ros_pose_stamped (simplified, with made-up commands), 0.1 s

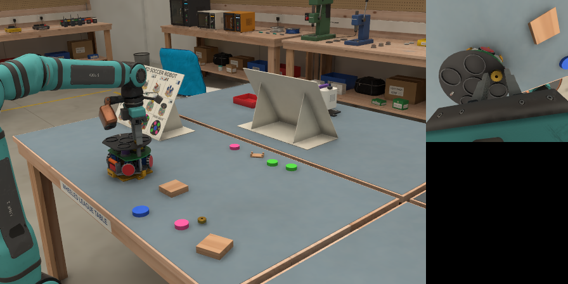R 520 206 143, 1 1 -100, -18 -98 -1, 33. Base. Camera -100 -1189 670, 52 78 -34, 82 -56 -4
pose: {position: {x: 0.5202, y: 0.2058, z: 0.1431}, orientation: {x: -0.996, y: 0.089, z: -0.007, w: 0.004}}
gripper: {position: 0.0328}
base: {forward: 0.0000, left: 0.0000, turn_left: 0.000}

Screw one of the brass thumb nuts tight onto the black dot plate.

pose: {position: {x: 0.5204, y: 0.2059, z: 0.1430}, orientation: {x: -0.997, y: -0.076, z: -0.005, w: 0.004}}
gripper: {position: 0.0000}
